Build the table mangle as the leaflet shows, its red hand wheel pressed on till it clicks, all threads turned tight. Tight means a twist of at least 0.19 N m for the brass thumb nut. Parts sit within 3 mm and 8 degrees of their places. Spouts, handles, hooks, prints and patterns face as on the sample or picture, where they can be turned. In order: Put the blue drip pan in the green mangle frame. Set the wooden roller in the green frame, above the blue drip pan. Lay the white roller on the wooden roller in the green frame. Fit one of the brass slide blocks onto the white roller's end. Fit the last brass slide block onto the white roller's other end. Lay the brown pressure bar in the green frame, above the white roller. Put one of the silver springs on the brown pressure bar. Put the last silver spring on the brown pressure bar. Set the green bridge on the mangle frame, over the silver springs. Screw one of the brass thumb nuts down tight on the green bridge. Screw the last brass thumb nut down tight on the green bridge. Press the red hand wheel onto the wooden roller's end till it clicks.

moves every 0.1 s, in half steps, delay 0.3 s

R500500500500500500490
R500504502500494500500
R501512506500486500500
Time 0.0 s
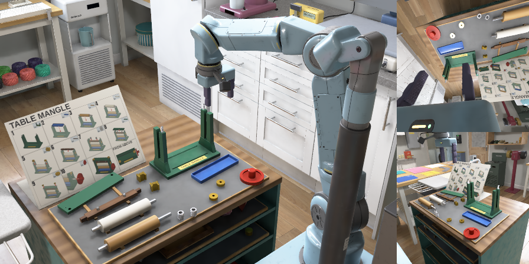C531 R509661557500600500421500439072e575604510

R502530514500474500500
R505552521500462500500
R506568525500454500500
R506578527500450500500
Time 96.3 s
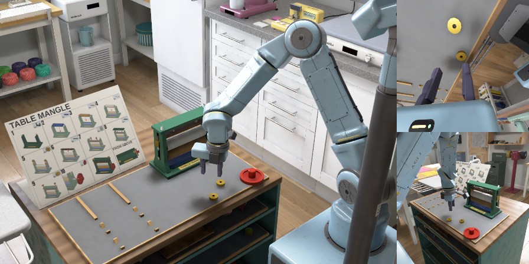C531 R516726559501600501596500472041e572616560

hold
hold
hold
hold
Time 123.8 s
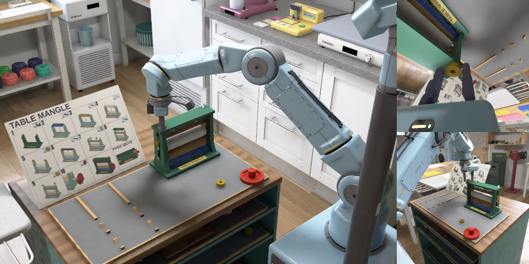C531 R473698587499600500520501402036e545630555

R508500513500398500500
R506500515500398500500e518518538
R502500516500404500500e519526546
R498500514500422500500e511524535
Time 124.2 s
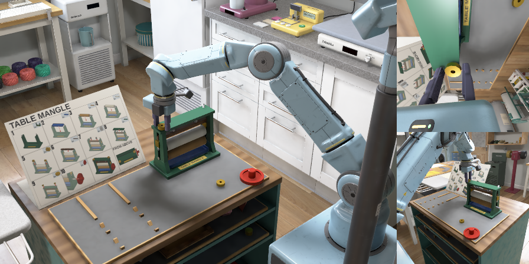C531 R476699589499600501588501453036e550630561

R495500507500442500500e503520522
R494500501500470500500
R496500501500492500464
R498500498
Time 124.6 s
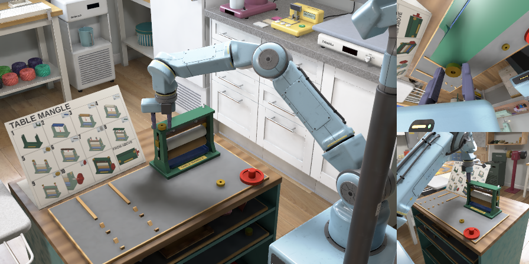C531 R476698592499600501599501511036e553634567

hold
hold
hold
hold
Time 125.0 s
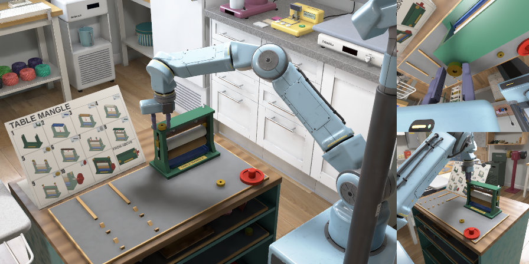C531 R476698592499600501597501524028e552636568

hold
hold
R502502498500526500500
R501502494500554500500
R499502492500578500500e488482472
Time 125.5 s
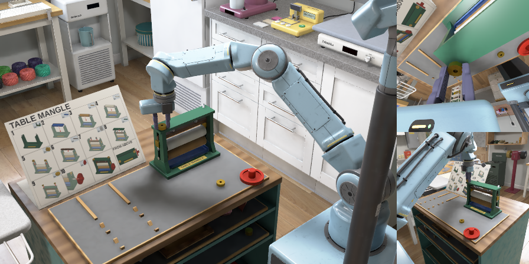C531 R475698592499600501597501524026e552636568

R499502490500592500500e482476458
R497502490500602500500e483482464
R495502491500604500500
R493502493500604500500
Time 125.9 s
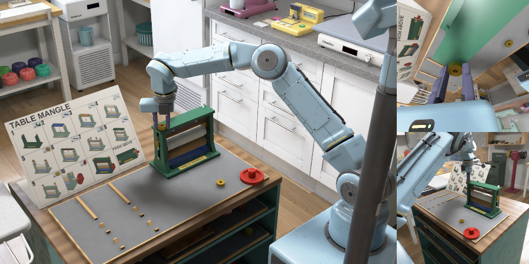C531 R475698591499600500599501489026e551634565

R491502493500604500500
R489502496500606500500
R488502498500608500500
R488502500500606500500
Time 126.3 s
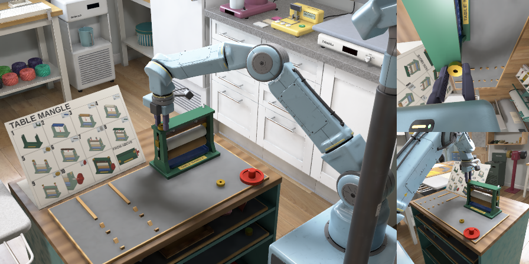C531 R474698589499600500564501423026e548631559

R488502504500610500500
R489502506500612500500
R489502508500614500500
R491502509500614500500
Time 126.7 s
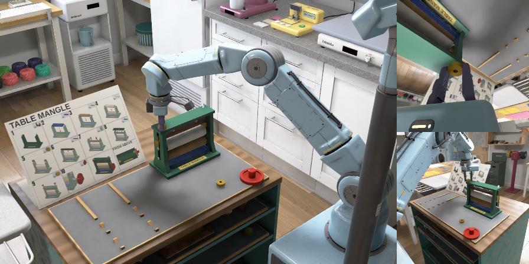C531 R472698588499600500491500400026e544631554

R494502511498612500500
R496502513498612500500
R498502514498610500500
R502502514498612500500
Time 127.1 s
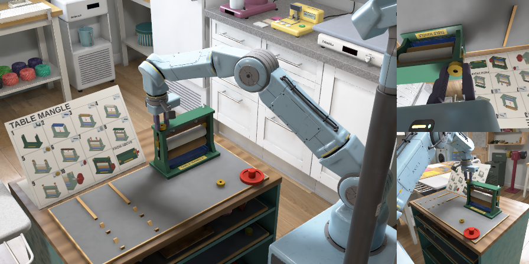C531 R469698589499600501419499441026e539633550

R504502514500612500500
R506502511500610500500
R508502511500610500500
R511502508500612500500e497498490
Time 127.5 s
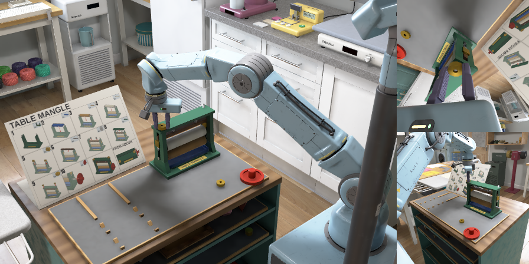C531 R469698592499600500402499521026e536635547

R513502506500612500500
R513502504500612500500
R512502502500612500500
R512502500500602500500
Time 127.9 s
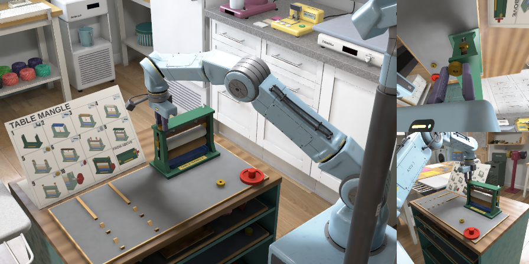C531 R470698594499600500450500587026e534636545

R510502499500584500500
R506502499500556500500
R504502499500526500500
hold
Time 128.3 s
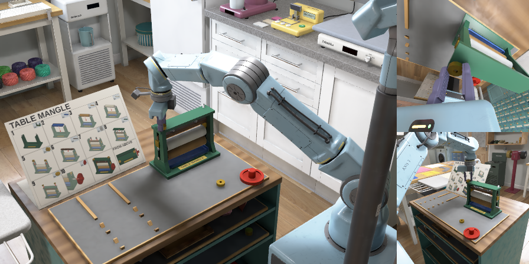C531 R473699594499600500528501596026e532635540

hold
R500502502500498500510
hold
hold
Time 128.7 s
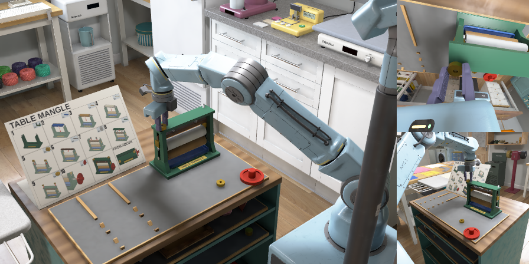C531 R474699594498600500552501585026e531635538

R500500498500500500500
hold
R500500502500496500500
R501500508500490500500
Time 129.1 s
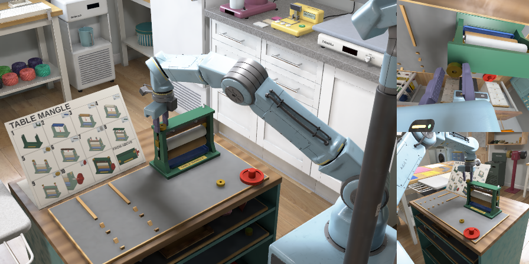C531 R474699594498600500552501586036e531635538

R499500508500474500500
R497500505500456500500
R490500503500428500500
R484498502500402500500
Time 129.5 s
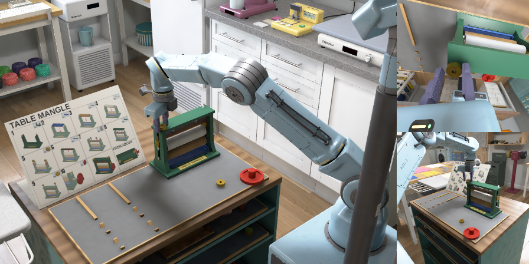C531 R474699595499600500549501587036e531635539

R484500500500390500500
R483500496502388500500
R485500492502390500500
R486500488500388500500
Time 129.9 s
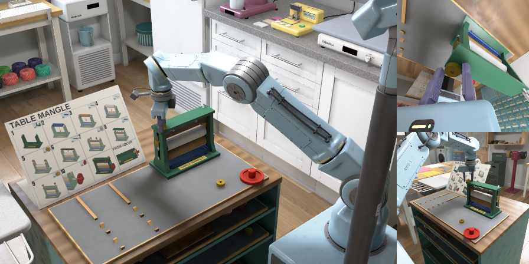C531 R472699596499600500500500600036e533636543

R490500487500386498500
R492500485500388498500
R493500483500388500500
R500500484500390500500
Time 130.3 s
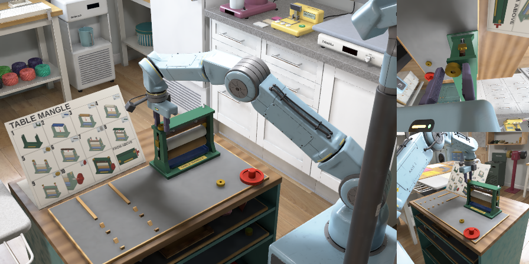C531 R469699594499600500425499566036e534637547

R504500483500390500500
R506500483500388500500
R508500487500386500500
R512500488500388500500
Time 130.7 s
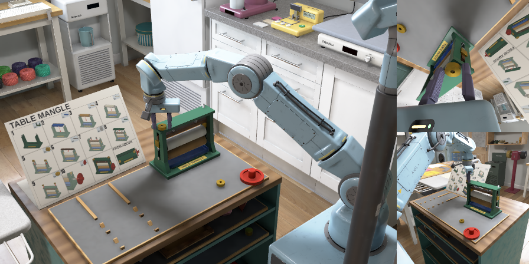C531 R468699591499600500401499489036e536636549

R515500490500388500500
R515500494500390500500
R516500498500392500500
R516500502500392500500
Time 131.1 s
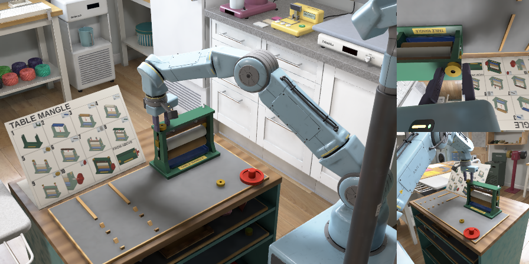C531 R469699588499600500442499418036e540633551

R517498504500392500500
R515500506500394500500
R514500510500396500500
R512500512500398500500
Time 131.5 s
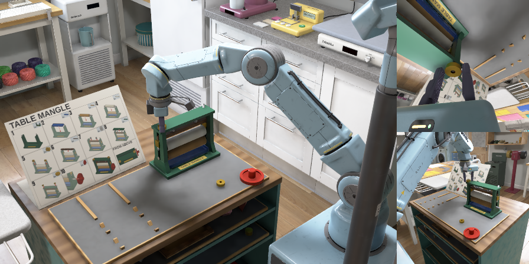C531 R473699587499600500520500402036e545630555

R508502513500396500500
R504502514500398500500e518516538
R502500514500406500500e521524547
R500500514500420500500e513522534
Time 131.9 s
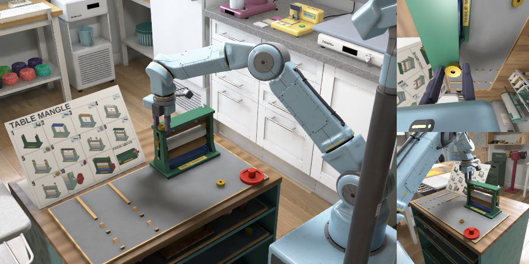C531 R476699589500600500583500445036e549630560

R495500509500442500500e505518519
R492500501500470500500e499514510
R494500501498492500464e499508504
hold
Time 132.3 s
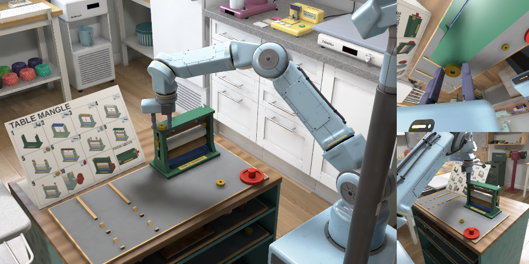C531 R477699592500600501599500511036e553634567

hold
hold
hold
hold
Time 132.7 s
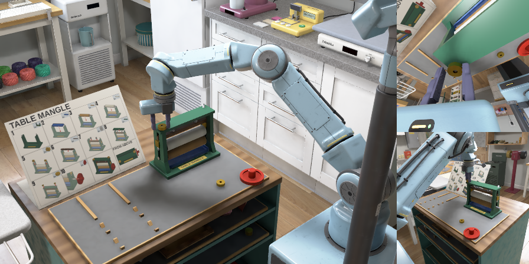C531 R475699592499600500597501524030e552636569

hold
hold
R501500496500526500500
R501500494500554500500
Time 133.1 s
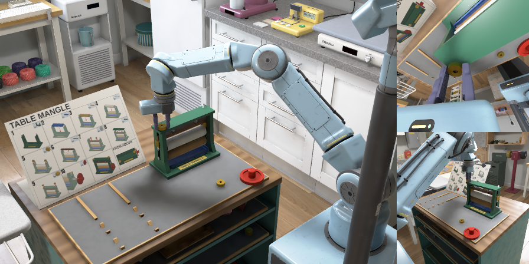C531 R475699592499600500597501524026e552636569

R501502490500578500500e487480468
R499502490500594500500e481474454
R496502488500602500500
R495500491500602500500
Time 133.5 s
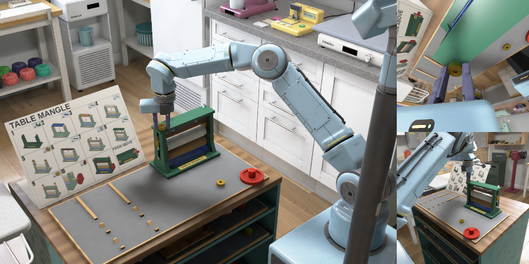C531 R475699591499600500600501498026e552635568

R493500491500604500500
R500500500500496500500
hold
hold
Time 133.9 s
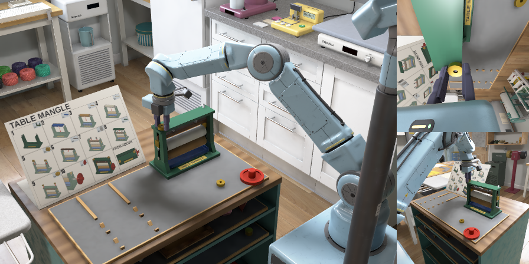C531 R475699589499600500573501432026e549631560

hold
hold
R500500500500498500510
R500500500500498500509
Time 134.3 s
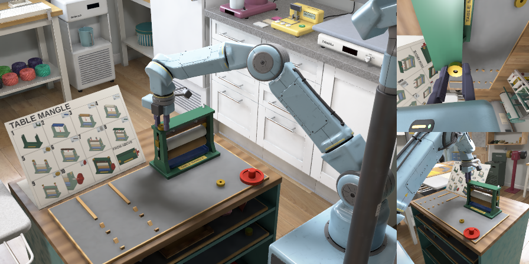C531 R475699589499600500579501439026e549631560

hold
hold
hold
hold
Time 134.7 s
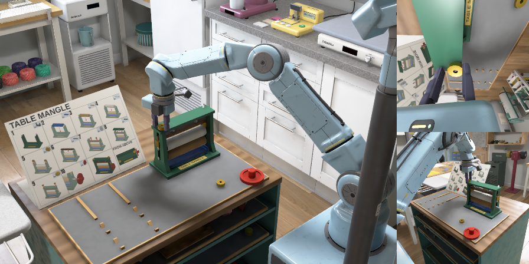C531 R475699589499600500580501440035e549631560

R502478500
R507460493500498500506
R527462464500496500500
R549482436500492500500
R568506429500488500500
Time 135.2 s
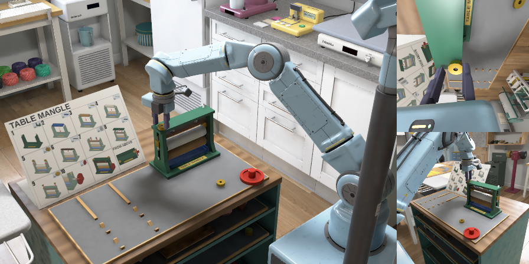C531 R475696589499600500580501440035e549631560

R576530440500488500500
R577554460500488500500
R575568475500488500500
R573578489500490500500
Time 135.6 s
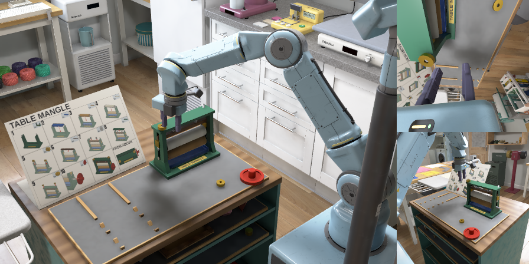C531 R487694577499600500584501446041e559619554

R570580496500490500500
R571584500498490498500
R569584502498490498500
R565582502500490500500
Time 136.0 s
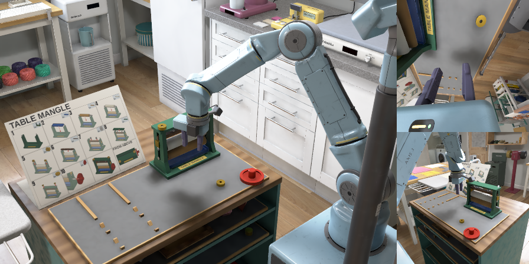C531 R502709572499600501588502453041e567613553

R561576499502490502500
R544560499500492500500
R526540500500494500500
R512520500
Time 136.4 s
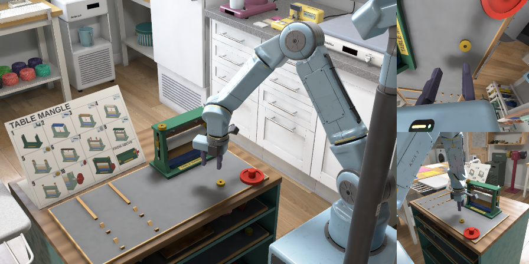C531 R517728573499600500592501460041e570616559

R502506500
hold
hold
R500518500500500498500
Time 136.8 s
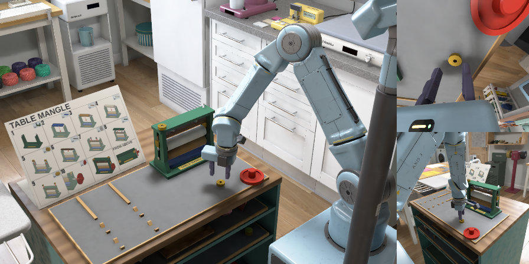C531 R522735572499600501593501463041e568618562

R500536500
R496538503
R496528503
R496516501
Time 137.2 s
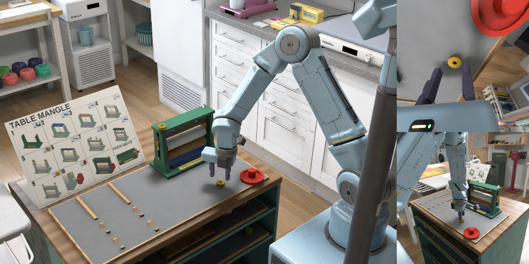C531 R522738573500600500593500463041e567619562

hold
hold
R500500502500500500460
hold
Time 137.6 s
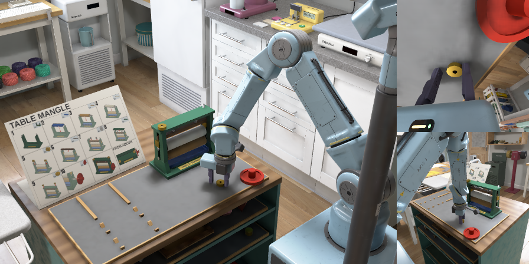C531 R521743573500600500593500463041e563623564

R500500500
hold
hold
hold
hold
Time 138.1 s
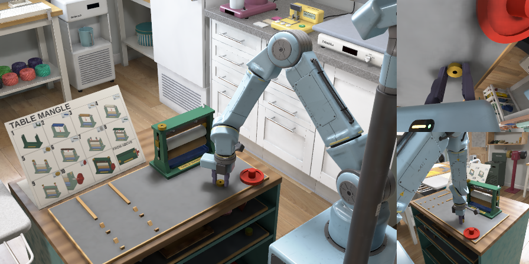C531 R521743573500600500593500463028e563623564

hold
R500486500
R501470504
R501448522500496500500
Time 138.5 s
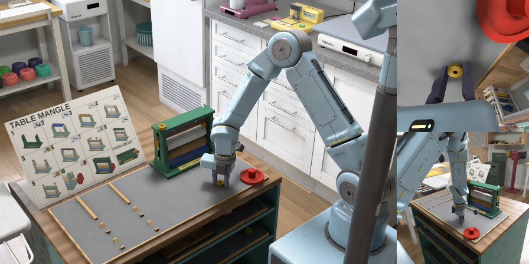C531 R521743573500600500593500463028e563623564

R502430542500492500500
R504420556500490500500
R503418562500490500500
R502416566500488500500
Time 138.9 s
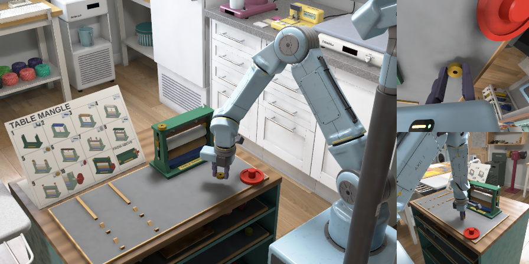C531 R521735576500600501594500465028e567620563

R503418564500488500500
R502420564500490500500
R500420567500490500500
R496422571500488500500
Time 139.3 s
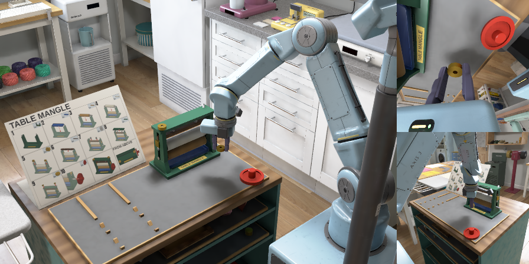C531 R522717589500600501596501473028e579615564

R493426574500488498500
R480438580500488498500
R468454584500488500500
R454476584500488500500
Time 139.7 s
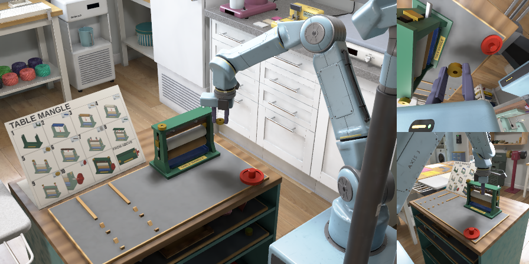C531 R522699604500600501598501481028e584614564

R448496574500490500500
R458508555500492500500
R475512534500494500500
R488508516
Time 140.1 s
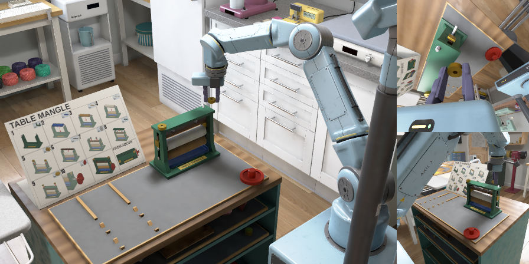C531 R514691622500600500599500490028e579622572

hold
hold
R500500500
hold
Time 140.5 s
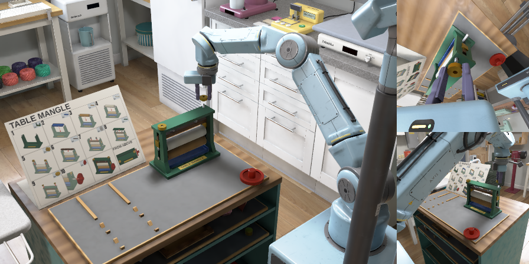C531 R509693628500600499600500493028e571631577

R500504500
R500508500
R500512500
R500512500
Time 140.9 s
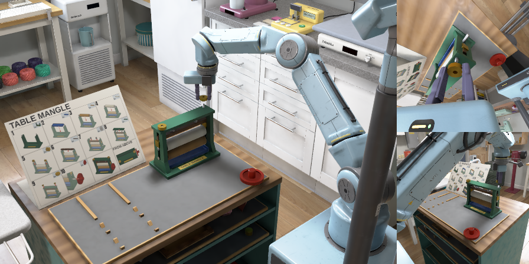C531 R509693628500600500600500493028e571631577

R500512500
R500510500
R500510500
R500510500
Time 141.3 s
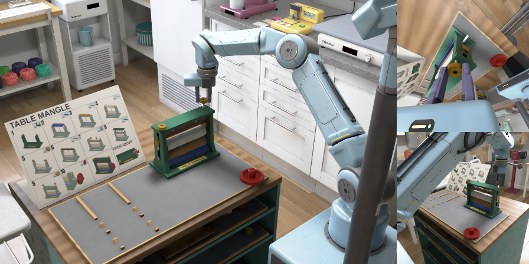C531 R509695628500600500600500493028e571632578

R500512500
R500510500
R500500500
hold
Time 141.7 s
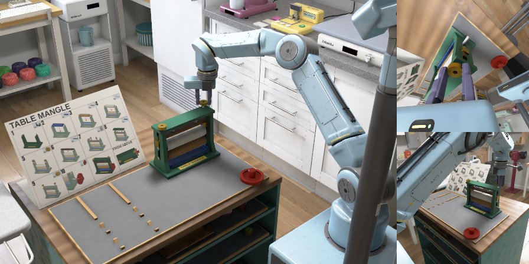C531 R509698628500600500600500493028e571632578

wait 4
R499500496500526500500
R499500492502554500500
R497500490502578500500
R495500491500592500500
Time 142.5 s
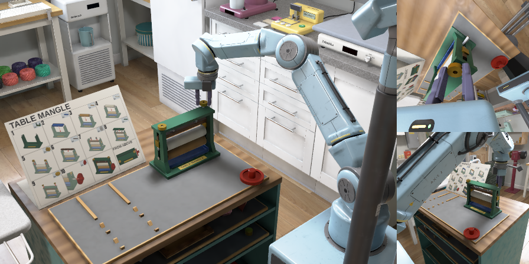C531 R509698628500600500600500491028e571633578

R493500491500600500500
R491500491500602500500
R489500494500602500500
R487500496500604500500
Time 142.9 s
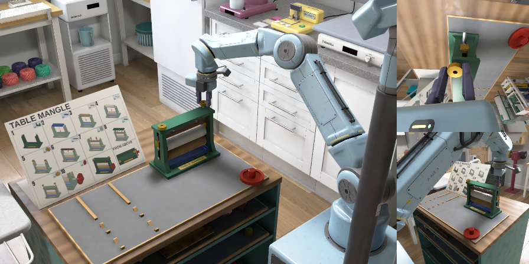C531 R509698626500600500576500435028e569630575

R486500498500606500500
R486500500500608500500
R486500504500608500500
R487500506500608500500
